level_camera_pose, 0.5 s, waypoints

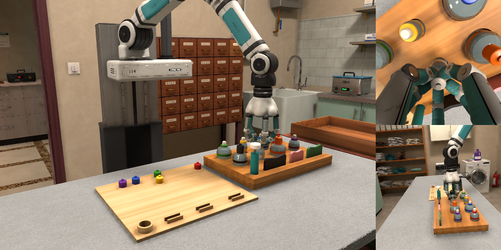R 236 286 976, -1 100 1, 62 2 -79, 20, tips 0 -17 147, 16 -6 146, 11 15 146, -11 15 147, -17 -6 146. Base. Camera 382, 0 23 97, 100 1 0
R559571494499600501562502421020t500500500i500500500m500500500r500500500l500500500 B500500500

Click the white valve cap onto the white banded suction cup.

R559572494499600501562502421033t500492500i507498500m505507500r495506500l493498500
